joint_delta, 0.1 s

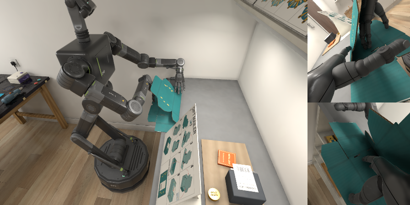R joints 48 -2 -88 89 17 -79 68, 352 162 829, -5 -3 -100, 91 41 -6, 96, tips 15 12 126, 23 126 113, 4 137 115, -14 122 116, -21 38 55. L joints 39 30 -15 47 82 -93 -99, 489 305 830, 0 -21 -98, -4 98 -21, 96, tips 123 -19 41, 31 -148 91, 4 -154 101, -18 -145 97, -39 -125 83. Torso joints 369. Base. Camera 491 -794 1606, -14 76 -64, 99 15 -4

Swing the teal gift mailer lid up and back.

R500499503488518503490500t499499500i500498502m498498502r496499501l500500500 L528498500501494496525500t500500500i495507508m500499498r500500500l501500500 B500500500
